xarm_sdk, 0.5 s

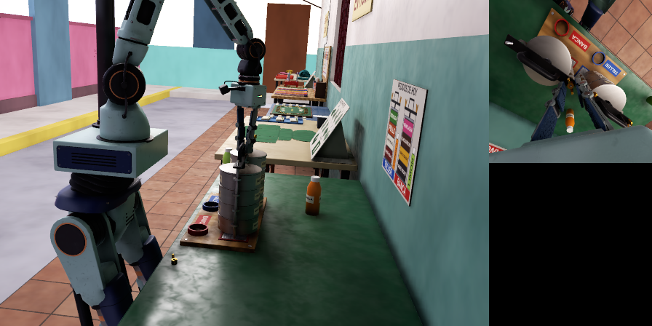R 332 186 260, -1 0 -100, -79 61 1, 24. Base. Camera 496 -1150 548, -12 96 -25, 99 13 5
arm.set_servo_cartesian([332.4, 186.4, 259.7, 179.7, -0.2, -127.9])
arm.set_gripper_position(148)
base.move(0.0, 0.0, 0.0)

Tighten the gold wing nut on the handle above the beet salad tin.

arm.set_servo_cartesian([332.5, 186.5, 279.2, 179.7, 0.1, -71.5])
base.move(-0.1, 0.0, 0.0)
